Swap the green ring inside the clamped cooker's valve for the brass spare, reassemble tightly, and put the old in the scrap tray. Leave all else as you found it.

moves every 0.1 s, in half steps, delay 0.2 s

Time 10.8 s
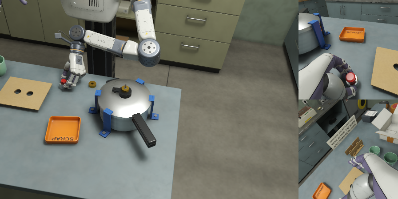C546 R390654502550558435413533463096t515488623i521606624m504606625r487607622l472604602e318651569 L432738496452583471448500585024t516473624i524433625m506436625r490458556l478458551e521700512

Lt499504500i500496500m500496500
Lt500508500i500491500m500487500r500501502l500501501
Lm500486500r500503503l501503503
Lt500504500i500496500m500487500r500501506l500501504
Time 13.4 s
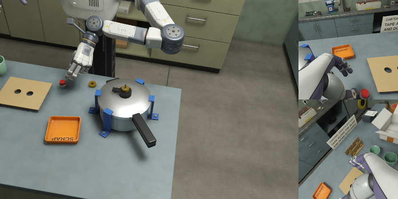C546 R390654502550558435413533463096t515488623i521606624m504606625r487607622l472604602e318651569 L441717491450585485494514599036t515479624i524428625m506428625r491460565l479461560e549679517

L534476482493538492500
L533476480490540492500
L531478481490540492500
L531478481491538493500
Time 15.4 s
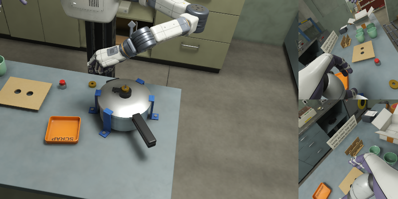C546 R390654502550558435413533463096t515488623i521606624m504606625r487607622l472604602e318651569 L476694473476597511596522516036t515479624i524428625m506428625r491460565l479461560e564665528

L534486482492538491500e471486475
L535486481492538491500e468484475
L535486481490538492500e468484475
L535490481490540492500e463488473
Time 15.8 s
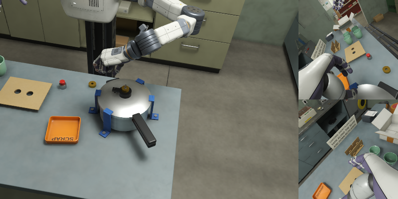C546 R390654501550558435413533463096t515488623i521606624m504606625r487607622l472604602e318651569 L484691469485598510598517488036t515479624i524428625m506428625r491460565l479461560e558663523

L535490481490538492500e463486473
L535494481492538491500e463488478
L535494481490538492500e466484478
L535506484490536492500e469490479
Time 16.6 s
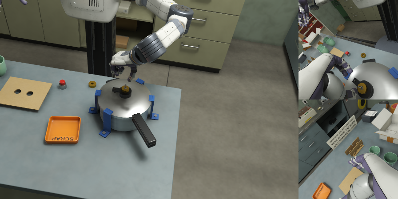C546 R390654502550558435413533463096t515488623i521606624m504606625r487607622l472604602e318651569 L498691462498600502578503438036t515479624i524428625m506428625r491460565l479461560e545659514

hold
hold
hold
L500522500
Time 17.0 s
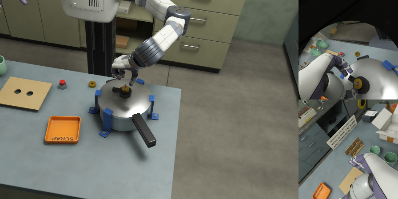C546 R390654502550558435413533463096t515488623i521606624m504606625r487607622l472604602e318651569 L499693461499600500574500433036t515479624i524428625m506428625r491460565l479461560e545660514

L500542500
L500552500
L502544499
L500534500
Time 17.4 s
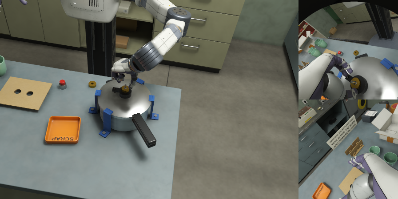C546 R390654502550558435413533463096t515488623i521606624m504606625r487607622l472604602e318651569 L499700461499600500574501433036t515479624i524428625m506428625r491460565l479461560e546663514

L500520500
L500510500
hold
Lm500500501
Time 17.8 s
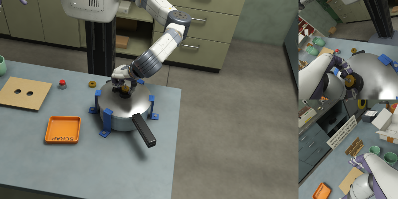C546 R390654502550558435413533463096t515488623i521606624m504606625r487607622l472604602e318651569 L499705461499600500574501433036t515479624i524428625m506428624r491460565l479461560e546666514

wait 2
L499500498
L499496498t500495500i500505500m500504501
Lm500505500
Li500505500m500506500
Lt500496500i500505500m500506500
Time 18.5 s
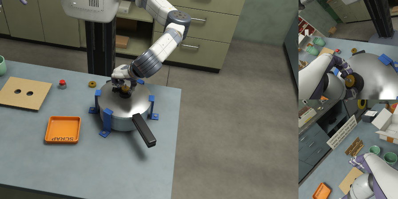C546 R390654501550558435413533463096t515488623i521606624m504606625r487607622l472604602e318651569 L499704461499600500574501433029t515475624i524432625m506431626r491460565l479461560e546666514

Lt500501500i500505500m500505500
Lt500499500i500501500m500501500
Lt501488497i499505498m500505497r499500499l500500499
Lt502477493i498510496m499509495r499500497l500500497
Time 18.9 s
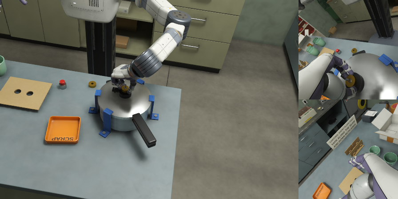C546 R390654502550558435413533463096t515488623i521606624m504606625r487607622l472604602e318651569 L499704461499600500574501433026t515476625i524435626m506435626r491460565l479461560e546666514

L502500499500496500500t503471490i498514495m499513494l501500497
L500498500500478500500t503473491r500500497e522496513
L500498500500452500500i498514496m500513495r500500497l501499497
L501500502499420498500
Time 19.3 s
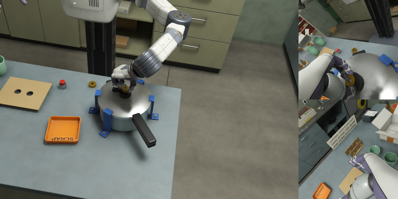C546 R390654501550558435413533463096t515488623i521606624m504606625r487607622l472604602e318650569 L499704461500600500578500438022t514472624i524435625m506436625r490460562l479461557e548665515

L501500502500396500500r500500497l500500498
L501498502500386500500t504473490r500499497l500500498
Re501500502 L500498500500386500500e574482572
Re503506498 L500500500498394501500
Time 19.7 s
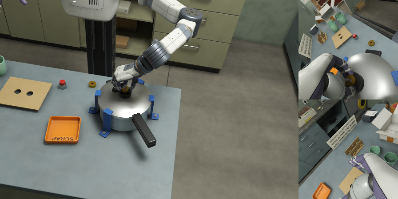C546 R390654502550558435413533463096t515488623i521606624m504606625r487607622l472604602e318650569 L499704461501600500600499500022t514472624i524436625m507436625r490460559l479460554e563666526

L501498502498400501500t505473490r500499498l500499498
L498498501498406501500
L498500501500408500500e515480521
L498500501500410500500i497514495r500498499l500499499
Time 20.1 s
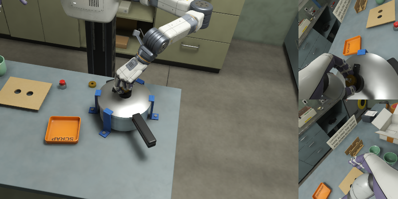C546 R390654501550558435413533463096t515488623i521606624m504606625r487607622l472604602e318651569 L499704461500600500575500566022t514472624i524436625m507436625r490458557l478459551e572663537

L498500501500408500500
L498500501500404500500e480498475
L498500501501398497500
L497500499501390497500
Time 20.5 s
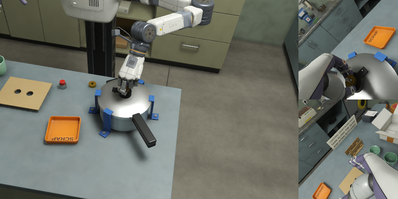C546 R390654502550558435413533463096t515488623i521606624m504606625r487607622l472604602e318651569 L499704461499600500519500598022t514472624i524435625m507436625r490457556l478458551e571660536

L497500499501384497500e428476431
L497500499501382497500e418472430
L497500499501382497500e408472432
L497500499503382498500t506473490e406452444
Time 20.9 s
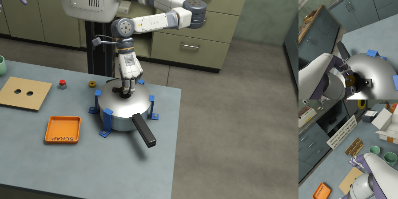C546 R390654502550558435413533463096t515488623i521606624m504606625r487607622l472604602e318651569 L499704461499600500443499582022t514472624i523435625m507436625r490457556l478458551e558657523

L497500499503382498500e398432454
L497500499502382496500e398428466
L499500498501394497500e408440476
L499500498502416499500e428456485
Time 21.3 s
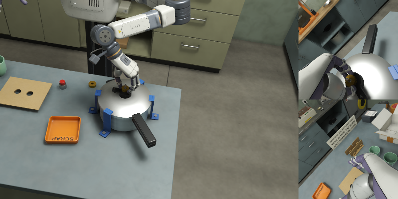C546 R390654502550558435413533463096t515488623i521606624m504606625r487607622l472604602e318651569 L499704461499600500401499513022t515472624i523435625m507436625r490457556l478458551e539645514

L499498498502446499500
Le476490496
L501500497500492500500
L501498497500498500500
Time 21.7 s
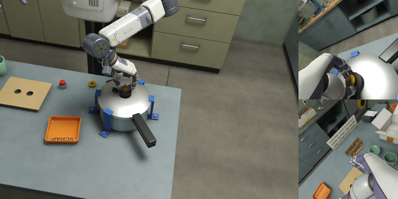C546 R390654502550558435413533463096t515488623i521606624m504606625r487607622l472604602e318651569 L499704461500600500404500471022t515472624i523435625m507436625r490457556l478458551e529640512

hold
L501500497502504499500t504480494i499511497m499510496
L501500497500524500500t501493498i500504499m500503499
L501500497500550500500t500501500i500499500m500499500
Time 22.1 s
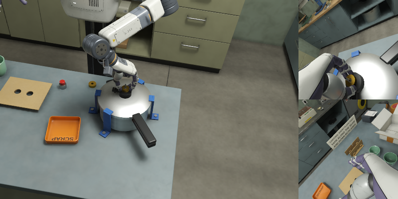C546 R390654502550558435413533463096t515488623i521606624m504606625r487607622l472604602e318651569 L499704461500600500404500471022t515472624i524435625m506436625r490457556l478458551e529639512

L501500497500580500500t500503500i499497500m501497500e539480523
L501500497500604500500t500505500i499495500m500495500
L500498500500614500500t499506500i500494500m500493500r500502504l500501504
L501498502500616500500l500501503e583496548
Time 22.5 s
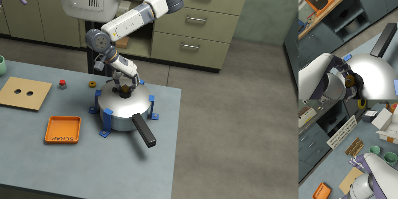C546 R390654501550558435413533463096t515488623i521606624m504606625r487607622l472604602e318651569 L499704461499600500403500522029t516476624i523432625m507432625r490457556l478458551e537636517

L501498502500616500500t500502500m500497500r500502507l501502505
L501500502500614500500r500501504l501501502e592518559
L500500500500616500500t500499500r500500504l501502503
L500500500498614501500r500500502l501501503
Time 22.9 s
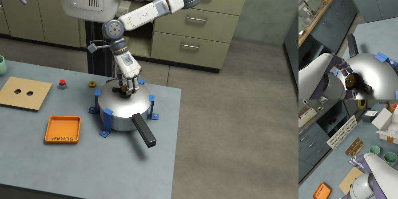C546 R390654502550558435413533463096t515488623i521606624m504606625r487607622l472604602e318651569 L499704461500600501451499587037t515480624i524427625m506427625r490459562l478460555e555638527

L502500499498606501500r500500502e564538552
L502500499498596501500r500500502
L501500497499590503500l500500501
L501502497501584502500
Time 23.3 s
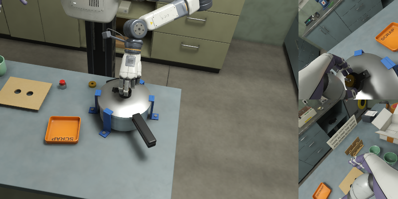C546 R390654502550558435413533463096t515488623i521606624m504606625r487607622l472604602e318651569 L499704461501600500525500597036t515479624i524427625m506427625r490459565l479461558e568645537

L502500496500580500500r500501501e511540498
L502500499500582500500l500499501e502556485
L502502499500588500500e495566475
L502502499500594500500
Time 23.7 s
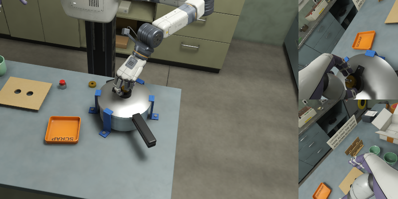C546 R390654502550558435413533463096t515488623i521606624m504606625r487607622l472604602e318651569 L499704461500600500575500566036t515479624i524427625m506427625r490460566l479461559e571654537

L500502500500604500500
L499500498500612500500
L497500499500616500500
L497500499500614500500t500496500i500505500m500505500
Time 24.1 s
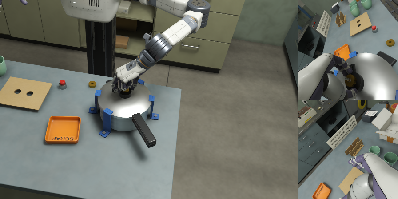C546 R390654502550558435413533463096t515488623i521606624m504606625r487607622l472604602e318650569 L499704461500600500600500501036t515479624i524427625m506427625r490460566l479461560e563661527

L498500501500596500500
L500498500500570500500t500496500i500505500m500505500e436492459
L501500502499538498500t500496500i500505500m500505500
L502498499499514498500t500501500i500505500m500505500
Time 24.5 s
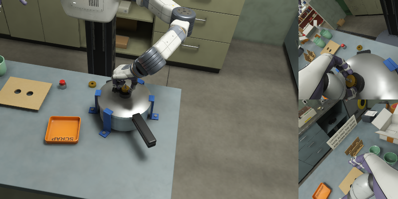C546 R390654501550558435413533463096t515488623i521606624m504606625r487607622l472604602e318651569 L499704461499600500578501438028t515476624i524432625m506432625r490460566l479461560e548662516

Li500505500m500505500
L500500500502496499500t500496499i500502499m500502499
L500500500501476497500t500489498i499505498m500505498r500500498l500500498
L502500499499452498500t501483496i499507497m500507496r500500497
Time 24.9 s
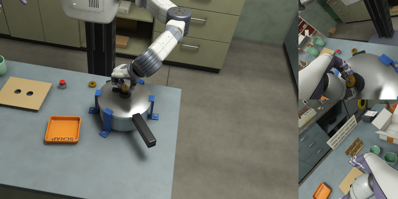C546 R390654502550558435413533463096t515488623i521606624m504606625r487607622l472604602e319651569 L499704461499600500575501434026t515476624i524435626m506435626r490460566l479461560e546662515

L502500499500422500500t502482496i498508498m499507497l501500497
L502500499500398500500i498509498m499508497r500500497e583496564
L502500499500384500500r500500497l501499498
L500500500498384501500r500500497l500500498
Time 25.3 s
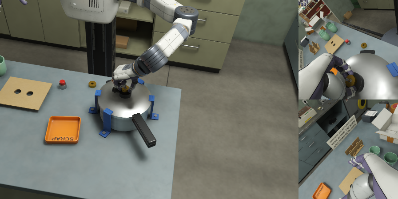C546 R390654502550558435413533463096t515488623i521606624m504606625r487607622l472604602e319651569 L499704461501600501598499479022t514473624i524435625m506436625r491460563l479461557e558662523

L500500500498394501500i499510497r500500497l500500498e556480562
L500500500498406501500
L500500500498410501500r500500497l500499498
L500500500501412502500
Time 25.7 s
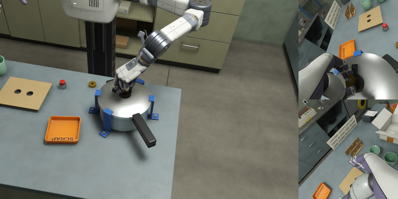C546 R390654502550558435413533463096t515488623i521606624m504606625r487607622l472604602e318651569 L499704461501600500586499552022t514473624i524436625m506436625r491460560l479460554e570658535

L500500500501412502500e503476510
L500500500500410500500r499499499l500499498
L498500501500408500500e477464481
L498500501500402500500
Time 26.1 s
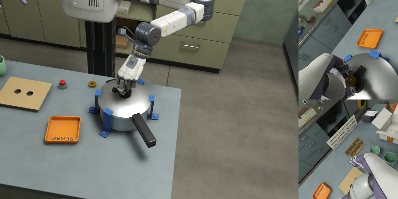C546 R390654502550558435413533463096t515488623i521606624m504606625r487607622l472604602e318651569 L499704461500600500539500592022t514473624i525436625m506436625r490460558l479459552e572654538

L500500500502394499500t505484495r500499499
L499500498502386499500e430468437
L499500498502382499500
L497500499501382497500i498509497r500498499e412476434
